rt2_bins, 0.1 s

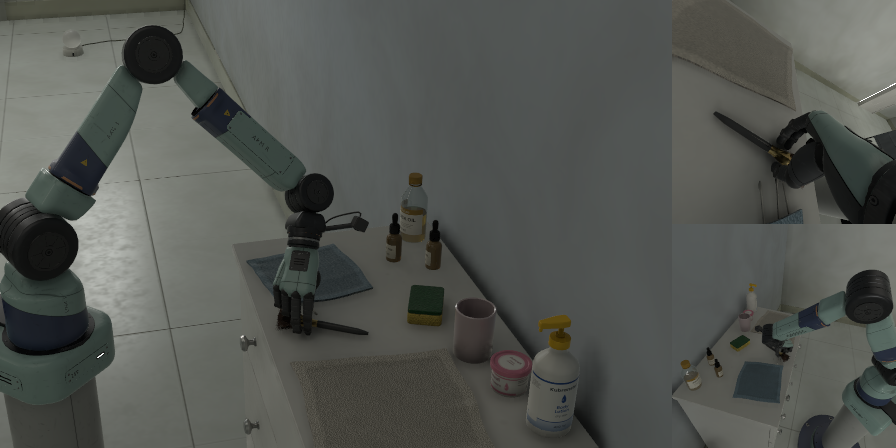R 415 258 796, 0 0 -100, 35 -94 0, 27, tips 15 26 124, 24 68 126, 6 68 125, -10 40 66, -21 39 60. Camera 1217 -1029 1788, -44 77 -46, 86 50 1

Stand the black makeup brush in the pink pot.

0 128 128 128 128 128 128 198 128 131 129 128 123 128 128 125 129 128 128 128 128 128 127
